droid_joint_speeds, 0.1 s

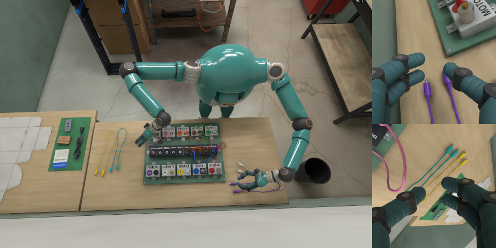R joints 135 109 -116 128 64 -95 84, 411 -512 1016, 22 -61 -76, 68 -46 57, 18, tips 0 -18 146, 12 17 147, -12 17 147. L joints 82 45 -54 66 120 -59 -6, 626 33 914, 7 -81 -58, -87 23 -44, 21, tips 0 20 146, 12 -19 147, -12 -19 147. Torso joints 436. Base. Camera 693 -267 1951, -38 0 -93, 2 100 -1

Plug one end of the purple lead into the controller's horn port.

[0.00, -0.01, 0.00, 0.00, 0.00, 0.00, 0.00, 0.85, 0.000, 0.000, 0.000, 0.000, 0.000, 0.000, 0.000, 0.000, 0.000, -0.12, -0.18, 0.01, -0.19, -0.06, 0.05, -0.18, 0.83, 0.000, 0.000, 0.000, 0.000, 0.000, 0.000, 0.000, 0.000, 0.000, 0.000, 0.000, 0.000, 0.00]
